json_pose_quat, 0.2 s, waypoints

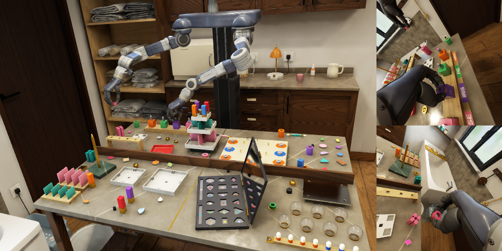R 647 -355 221, 4 -2 -100, 94 -34 5, 18, tips 14 27 124, 24 59 126, 6 61 126, -10 43 56, -22 42 51. L 466 -66 87, 2 -2 -100, -49 87 -3, 15, tips 15 -31 124, 24 -58 125, 6 -64 125, -10 -43 56, -22 -42 51. Base. Camera 1787 872 752, -77 -50 -40, -51 86 -9
{"right": {"position": [0.647, -0.355, 0.221], "rotation": [0.019, 0.818, 0.575, 0.013], "gripper": 0.018, "thumb": [0.014, 0.027, 0.124], "index": [0.024, 0.059, 0.126], "middle": [0.006, 0.061, 0.126], "ring": [-0.010, 0.043, 0.056], "little": [-0.022, 0.042, 0.051]}, "left": {"position": [0.466, -0.066, 0.087], "rotation": [0.007, -0.252, 0.968, -0.012], "gripper": 0.015, "thumb": [0.015, -0.031, 0.124], "index": [0.024, -0.058, 0.125], "middle": [0.006, -0.064, 0.125], "ring": [-0.010, -0.043, 0.056], "little": [-0.022, -0.042, 0.051]}, "base": [0.000, 0.000, 0.000]}

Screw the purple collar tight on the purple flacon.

{"right": {"gripper": 0.002, "thumb": [0.016, 0.040, 0.121], "index": [0.022, 0.053, 0.124], "middle": [0.005, 0.051, 0.121], "ring": [-0.010, 0.042, 0.056]}, "left": {"position": [0.467, -0.066, 0.087], "rotation": [0.007, -0.253, 0.967, -0.012], "gripper": 0.000, "thumb": [0.014, -0.037, 0.123], "index": [0.023, -0.055, 0.124], "middle": [0.006, -0.060, 0.124], "ring": [-0.011, -0.043, 0.055], "little": [-0.021, -0.042, 0.051]}}
